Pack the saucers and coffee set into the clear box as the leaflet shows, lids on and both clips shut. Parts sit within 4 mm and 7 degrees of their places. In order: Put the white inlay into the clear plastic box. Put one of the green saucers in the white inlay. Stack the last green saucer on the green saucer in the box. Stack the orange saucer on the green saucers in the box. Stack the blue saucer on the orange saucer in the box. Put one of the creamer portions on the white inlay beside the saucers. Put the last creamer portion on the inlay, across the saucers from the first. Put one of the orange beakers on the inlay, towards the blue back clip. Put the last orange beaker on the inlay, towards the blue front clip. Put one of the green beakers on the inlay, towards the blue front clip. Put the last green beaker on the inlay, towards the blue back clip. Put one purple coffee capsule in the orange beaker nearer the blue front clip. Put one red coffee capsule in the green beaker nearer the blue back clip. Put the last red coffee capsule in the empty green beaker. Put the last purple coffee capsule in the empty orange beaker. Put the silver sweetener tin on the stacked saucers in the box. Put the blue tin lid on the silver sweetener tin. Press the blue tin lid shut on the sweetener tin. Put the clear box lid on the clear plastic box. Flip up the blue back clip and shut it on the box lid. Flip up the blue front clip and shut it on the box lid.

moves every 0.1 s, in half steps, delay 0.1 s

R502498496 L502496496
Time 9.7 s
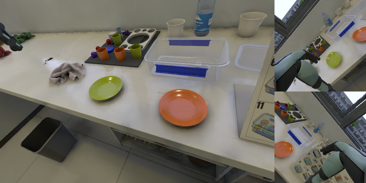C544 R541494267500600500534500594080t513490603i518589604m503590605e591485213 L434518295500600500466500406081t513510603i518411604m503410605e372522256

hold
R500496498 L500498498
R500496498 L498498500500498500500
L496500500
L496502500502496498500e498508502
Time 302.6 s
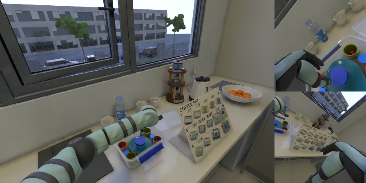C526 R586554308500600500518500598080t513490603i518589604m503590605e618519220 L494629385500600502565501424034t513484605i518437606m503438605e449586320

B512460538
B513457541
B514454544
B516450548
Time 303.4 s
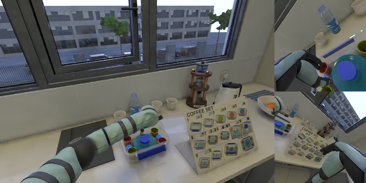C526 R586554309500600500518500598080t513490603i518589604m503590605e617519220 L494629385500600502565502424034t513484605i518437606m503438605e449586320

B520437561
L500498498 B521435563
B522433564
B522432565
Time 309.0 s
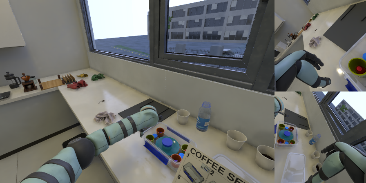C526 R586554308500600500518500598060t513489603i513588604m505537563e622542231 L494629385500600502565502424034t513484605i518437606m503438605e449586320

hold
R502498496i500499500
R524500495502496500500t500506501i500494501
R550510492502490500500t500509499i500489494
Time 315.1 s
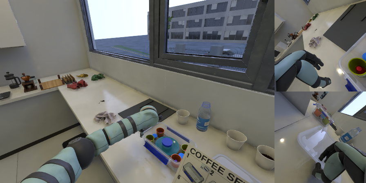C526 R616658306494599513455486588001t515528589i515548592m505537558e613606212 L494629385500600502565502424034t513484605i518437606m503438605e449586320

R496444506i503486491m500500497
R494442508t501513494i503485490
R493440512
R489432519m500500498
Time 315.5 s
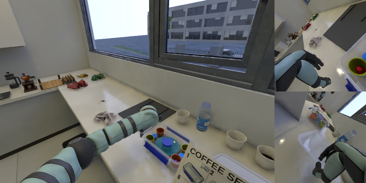C526 R615646308494599512456487589000t515529589i516547592m505537555e617601212 L494629385500600502565502424034t513484605i518437606m503438605e449586320

R485422527
R483418529
R483418531m500501499
R483418533
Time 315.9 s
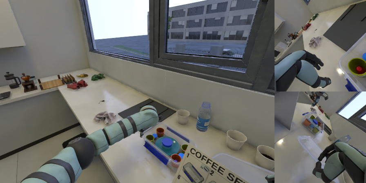C526 R612629315494599512456487589000t515531589i516548593m505537554e620593218 L494629385500600502565502424034t513484605i518437606m503438605e449586320

R482418537t501510496i503485488m500501499
R478418539
R478420541
R480418541
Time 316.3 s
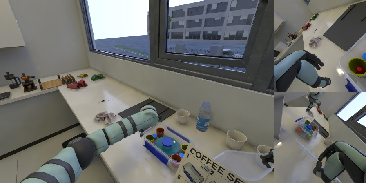C526 R607612323494599512456487589000t516532587i515548594m505538553e621585227 L494629385500600502565502424034t513484605i518437606m503438605e449586320

R480418539t500507499i504484487
R482416535502500498500
R483418531
R485430523t501509497i504485488
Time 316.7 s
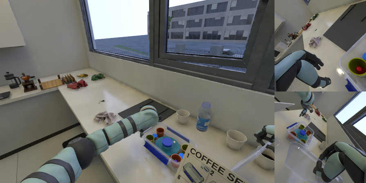C526 R604594332494599512456487589000t515533588i516545591m505538553e620576237 L494629385500600502565502424034t513484605i518437606m503438605e449586320

R489446517
R492470508
hold
hold
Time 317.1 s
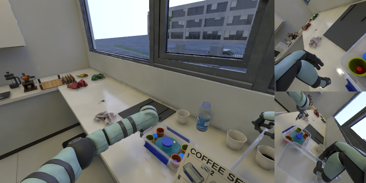C526 R602587334494599512456487589000t515533588i516545591m505538553e619572240 L494629385500600502565502424034t513484605i518437606m503438605e449586320

R500496498
R500494498 L498494498
R498482496e494490506 L498482498e512500491
R496464496e490472502 L498466496e519496479
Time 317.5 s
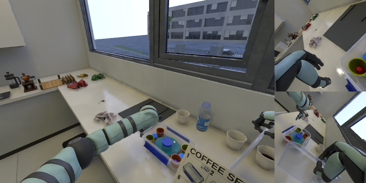C526 R602587334494599512456486589000t515533588i516545591m505538553e619572241 L494628385500600502565501424034t513484605i518437606m503438605e449587319

R496450496e488454503 L498452494502500500500e525486471
R498444494e486448505 L498444494e531480471
R498450496e486454505 L496452496e531474473
R498460500e486460507 L498462496e527470477
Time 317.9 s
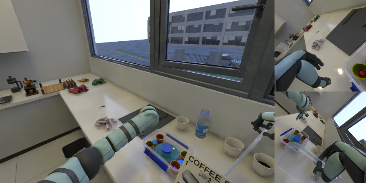C524 R604586339494599513456486589000t515533588i516545591m505538553e619571245 L496627390501600503565502424034t513484605i518437606m503438605e457593319

R498464502e486462505 L500464498e527468477
R498468500e486464505 L498468498500500500500e531468475
R498476500e484468503 L498476498e533466472
Re488484505 Le531482477
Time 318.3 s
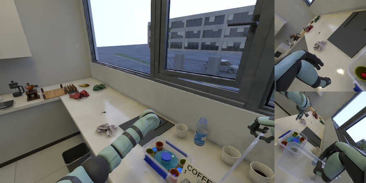C522 R606589343494599512456486589000t515533588i516545591m505538553e618573249 L498631394501600502565501424034t513484605i518437606m503438605e464597317

L498500496
Rt502509498i504485487
L498496500500500500500
hold
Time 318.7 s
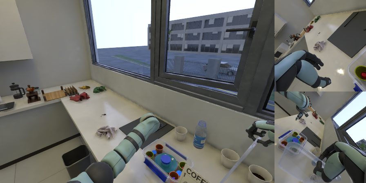C522 R606591344494599512456486589000t515533588i516545592m505538553e617574250 L498633394500600502565501424034t513484605i518437606m503438605e466598316

R498494496 L498492496 B500500501
B503502509
B507506523
B511510539
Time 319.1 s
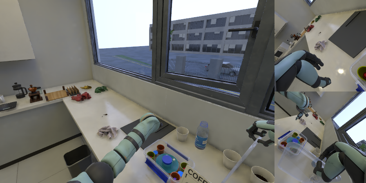C522 R606591344494599513456486589000t515533588i516545592m505538553e616574251 L498632395500600503565502424034t513484605i518437606m503438605e466598318

B514514552
B517517562
B518518567
L496496496500500500500 B518518567
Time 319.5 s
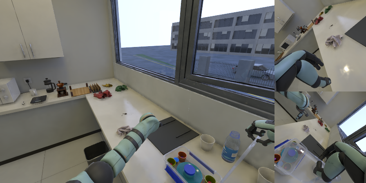C522 R606591344494599512456487589000t515533588i516545592m505538553e617574249 L497633394500600502565501424034t513484605i518437606m503438605e466598315

B517517563
B515514555
B512511543
B507507527
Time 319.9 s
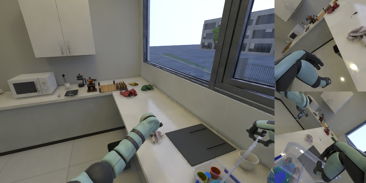C522 R606591343494599512456487589000t515533588i516545592m505538553e618574248 L498633394500600502565501424034t513484605i518437606m503438605e467598315

B503503512
B504501511
Rt502508499i504484486 B508503523
B514505539
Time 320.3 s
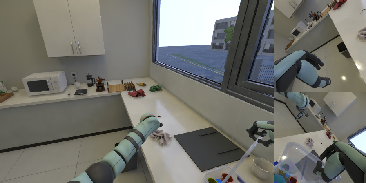C522 R606590344494599513456486589000t515533588i516545592m505538553e617574251 L498631395500600503565502424034t513484605i518437606m503438605e466598318

B519507552
B522509561
B524510566
B524510566
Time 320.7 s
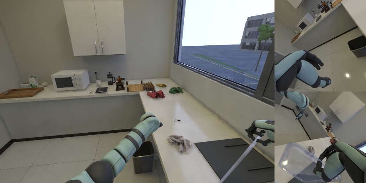C522 R606591344494599512456487589000t515532589i516544592m505538553e617574249 L497633394500600502565501424034t513484605i518437606m503438605e466598315

B522509561
B518507551
B513505539
B508503523
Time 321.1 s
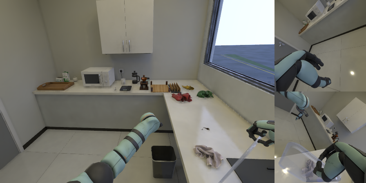C522 R606591343494599512456487589000t515532589i516544592m505538553e618573248 L498632394500600502565501424034t513484605i518437606m503438605e467598315

Ri504484485
hold
hold
hold
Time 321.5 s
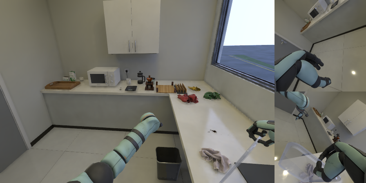C522 R606590343494599512456486589000t515532589i516544592m505538553e617574249 L498632394500600502565502424034t513484605i518437606m503438605e466598316

hold
hold
R496496500
hold
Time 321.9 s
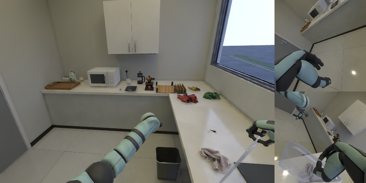C522 R606591343494599512456486589000t515532589i516544592m505538553e617574249 L498632394500600502565502424034t513484605i518437606m503438605e467598316

hold
hold
R511498475500508500500
R526500451500518502500
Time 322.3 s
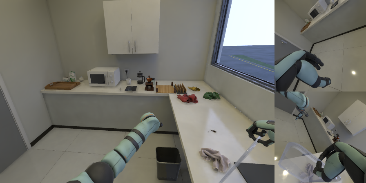C522 R608591341495599512458487590000t515532589i516544592m505538553e619574247 L498632394500600502565501424034t513484605i518437606m503438605e467598316

R541502430500526504500
R550504416500532504500
R554504409498534504500
R554504409498534504500
